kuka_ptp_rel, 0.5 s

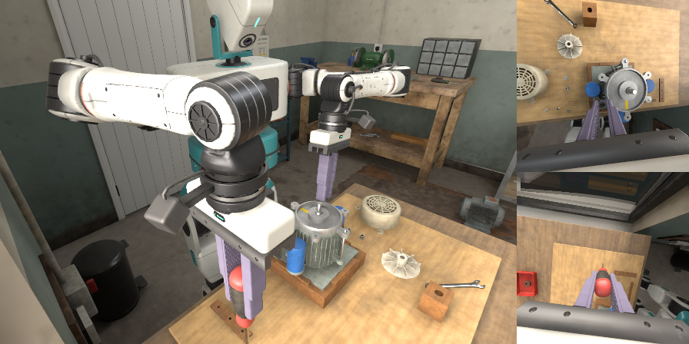R joints 117 33 -116 59 -65 93 101, 580 -302 260, 0 0 -100, -98 -17 0, 28. L joints 95 33 -84 118 91 -85 -79, 394 54 186, 12 -17 -98, 26 -94 20, 18. Torso joints 388. Base. Camera 806 -425 597, -72 49 -49, 57 82 -2

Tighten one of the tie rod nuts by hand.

R: PTP_REL {A1 -0.08, A2 0.04, A3 -0.02, A4 0.13, A5 -0.04, A6 -0.14, A7 0.07}
R: GRIP(0.3)
L: PTP_REL {A1 0.10, A2 0.21, A3 -0.45, A4 0.15, A5 -0.04, A6 0.51, A7 59.45}
SET_torso({t1 1.2})
